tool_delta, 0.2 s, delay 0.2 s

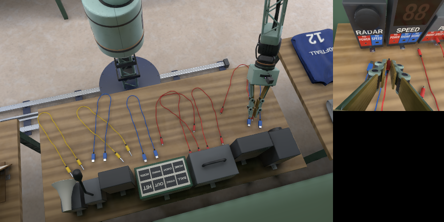R 470 1202 498, -4 77 -64, -100 -2 4, 11. Base. Camera 1302, 2 92 38, 100 -2 0

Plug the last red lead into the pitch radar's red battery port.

R510432540521501478489 B500500500
